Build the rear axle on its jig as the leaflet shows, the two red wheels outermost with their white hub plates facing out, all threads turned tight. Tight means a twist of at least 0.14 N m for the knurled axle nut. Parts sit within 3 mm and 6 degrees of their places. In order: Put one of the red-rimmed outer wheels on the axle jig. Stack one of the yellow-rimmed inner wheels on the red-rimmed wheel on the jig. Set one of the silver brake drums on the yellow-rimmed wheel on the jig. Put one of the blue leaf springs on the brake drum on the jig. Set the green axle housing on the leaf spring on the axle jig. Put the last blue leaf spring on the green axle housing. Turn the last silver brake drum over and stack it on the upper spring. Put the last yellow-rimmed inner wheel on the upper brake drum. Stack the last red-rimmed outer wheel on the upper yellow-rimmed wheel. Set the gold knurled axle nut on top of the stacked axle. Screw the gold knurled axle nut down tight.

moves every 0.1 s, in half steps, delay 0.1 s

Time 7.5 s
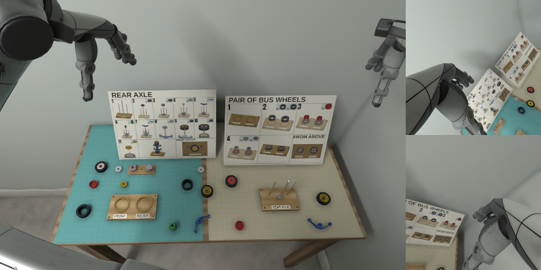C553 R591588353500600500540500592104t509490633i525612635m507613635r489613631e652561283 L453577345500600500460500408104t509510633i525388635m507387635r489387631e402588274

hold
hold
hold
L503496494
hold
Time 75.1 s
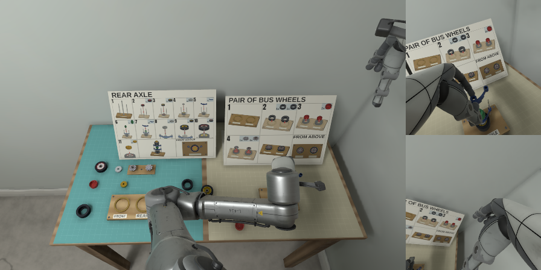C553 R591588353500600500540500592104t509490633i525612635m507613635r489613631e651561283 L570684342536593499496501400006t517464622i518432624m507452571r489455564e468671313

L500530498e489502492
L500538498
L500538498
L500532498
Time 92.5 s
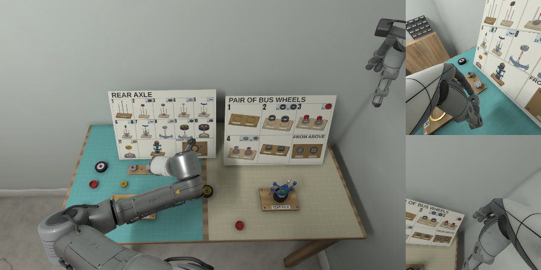C553 R591588353500600500540500592104t509490633i525612635m507613635r489613631e652561283 L465703364508596528597499476011t517468622i518428623m507453574r489455565e418647288

L601470477498562500500m500500499
L600470479498562498500
L602470479500562498500e507488523
L603470477500562498500e510486530
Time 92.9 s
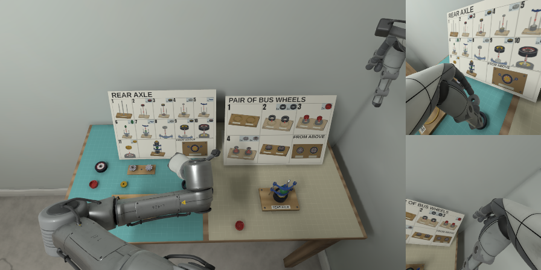C553 R591588353500600500540500592104t509490633i525612635m507613635r489613631e652561283 L486697360519596521578499437011t517468622i518428623m507453573r489455565e418643292

L603472477500562498500e513488532
L602472479500562498500e517490535
L604470480498562498500e521490538
L604470480498562498500e524492540
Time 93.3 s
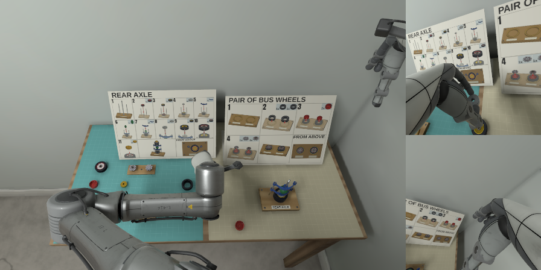C553 R591588353500600500540500592104t509490633i525612635m507613635r489613631e652561283 L508691355526596512543499410011t517468622i518428623m507453573r489455565e421642299

L605470478500562498500e530492545
L605470478500562498500e533490550
L604468480498562498500
L604470480498560498500
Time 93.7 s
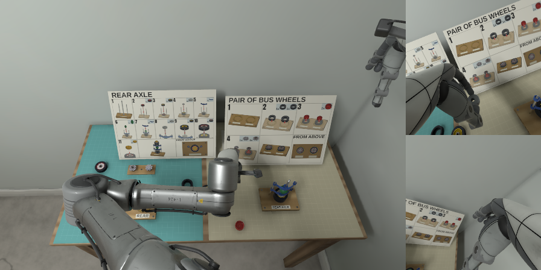C553 R591588353500600500540500592104t509490633i525612635m507613635r489613631e652561283 L530686350528596499500499400011t517468622i518428623m507453573r489455565e428640309

L604476480498560498500
L602482479500560498500
L596488480500556498500
L588496481498550498500e557490549
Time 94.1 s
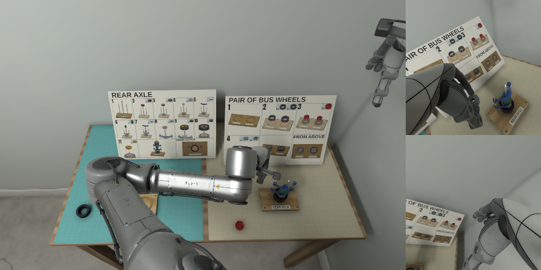C553 R591588353500600500540500592104t509490633i525612635m507613635r489613631e652561283 L551681346525596486458498409011t517468622i518428623m507453573r489455565e439639320

L573502485498542498500e550488542
L561504487500534498500
L544502491500524498500
L529502492500516498500
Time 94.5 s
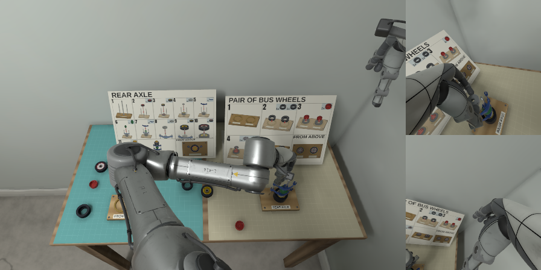C553 R591588353500600500540500592104t509490633i525612635m507613635r489613631e652561283 L566682343519596479431498427011t517468622i518428623m507453573r489455565e450637329

L515500494
hold
hold
L500506498
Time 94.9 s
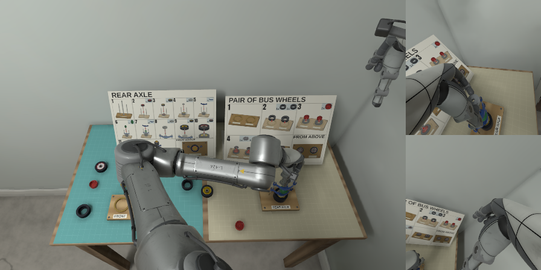C553 R591588353500600500540500592104t509490633i525612635m507613635r489613631e651561283 L570682342518596478426498432011t517468622i518428623m507453573r489455565e453637331

L500514498
L502518498
L502518498
L501526496
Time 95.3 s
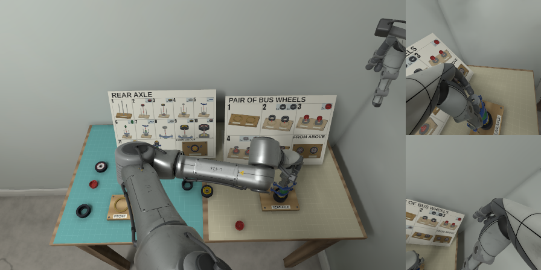C553 R591588353500600500540500592104t509490633i525612635m507613635r489613631e652561283 L570685342519596478426498432011t517468622i518428623m507453573r489455565e453639330

L501534496
L500538498
L500538498
L500532498
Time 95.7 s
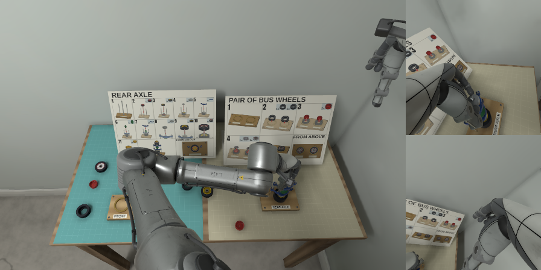C553 R591588353500600500540500592104t509490633i525612635m507613635r489613631e652561283 L570691342518596477426498432012t517469622i518429623m507453573r489455565e453643328

L502522498t500498500m500500501
L503512496t500499500i500501500m500500501
Lt500500499i500499500m500500499
Lt500501500m500500499
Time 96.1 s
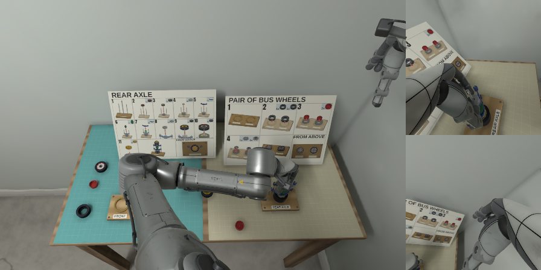C553 R591588353500600500540500592104t509490633i525612635m507613635r489613631e652561283 L570697342519596478426498432012t516469622i518429623m507453573r489455565e453647326

L500498498t500501500i500499500
Lt500501500i500499500
Lt499503500i499497500
Lt499504500i499496500
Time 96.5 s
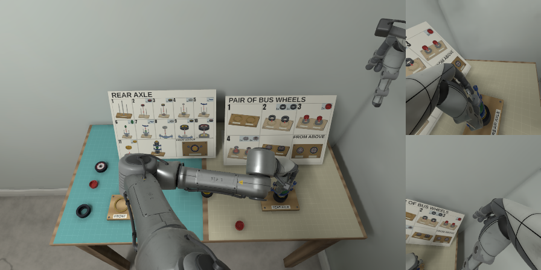C553 R591588353500600500540500592104t509490633i525612635m507613635r489613631e652561283 L570697342519596478427498432014t516470622i518427623m507453572r489455565e453647326

Li500498500
Lm500500501r500500501
Lt500501500m500500504r500501503
Lt500501500i500499500m500500506r500501505
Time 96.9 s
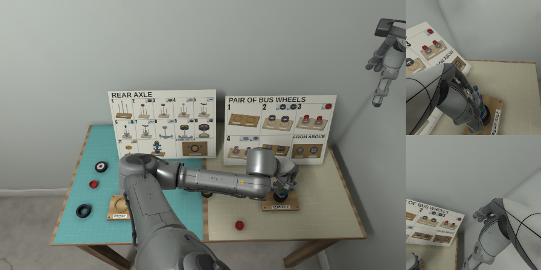C553 R591588353500600500540500592104t509490633i525612635m507613635r489613631e652561283 L570697342519596478427498432020t516474622i517424623m507453573r489455565e453647326

Lm500500505
Lm500500504r500501503
hold
L500496498r500500501
L495484503r500500501
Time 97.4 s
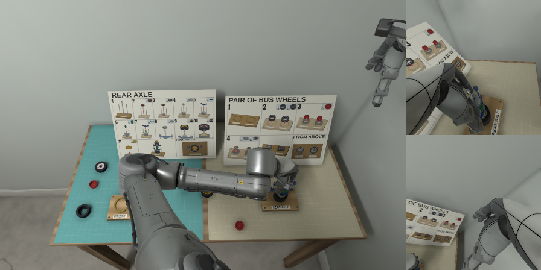C553 R591588353500600500540500592104t509490633i525612635m507613635r489613631e652561283 L570697342519596478427498432021t516475622i517423623m507453580r490457570e453647326

L491466509
L483448516
L481436519
L483444518e485446518
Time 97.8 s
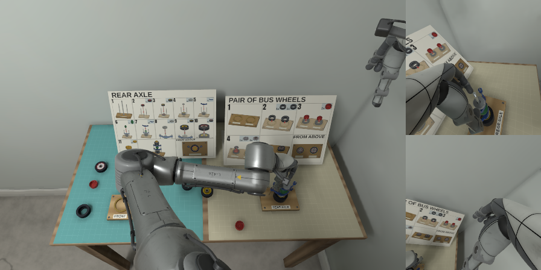C553 R591588353500600500540500592104t509490633i525612635m507613635r489613631e652561283 L568691345519596478427499432021t516475622i517423623m507453580r490457571e451642327

L488460510
L495478505
hold
hold
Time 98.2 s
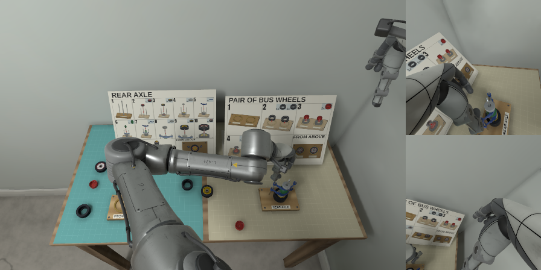C553 R591588353500600500540500592104t509490633i525612635m507613635r489613631e652561283 L565682348519596478427499432021t516475622i517423623m507453580r490457571e448633330

hold
Lt500501501i500499502m500500501
Lt498506506i500491508m499499512
Lt496518512i502478512m498489534
Lt494529510i504470509m499459550
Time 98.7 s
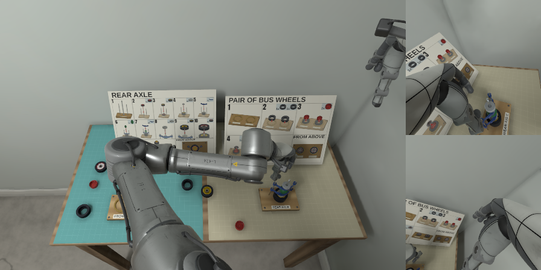C553 R591588353500600500540500592104t509490633i525612635m507613635r489613631e652561283 L565682348519596478427498432027t515479626i517417629m507453587r490457571e448633330

Lt495527504i507476503m500444541
Lt497517500i507489500m502452520
Li505496499m501470503
Lt500503500m501486500
